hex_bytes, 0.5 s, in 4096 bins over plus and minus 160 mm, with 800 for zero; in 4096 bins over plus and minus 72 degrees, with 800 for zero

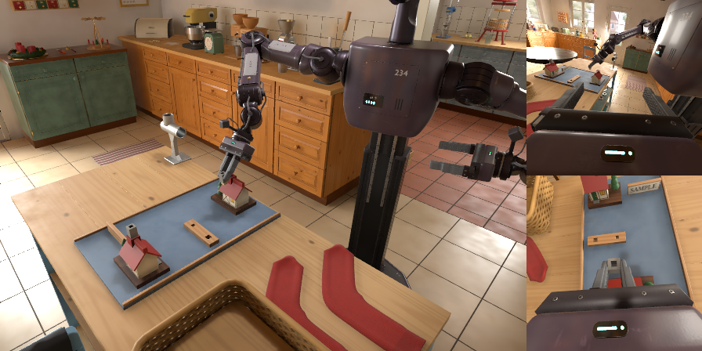R -122 557 976, -42 76 -49, -70 8 71, 19. L 460 394 807, -83 7 55, 54 -6 84, 110. Base. Camera 712, 0 50 87, 100 -1 0

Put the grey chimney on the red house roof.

61C98963E81C7D1822E677FF7FE7FC800800800000800800800
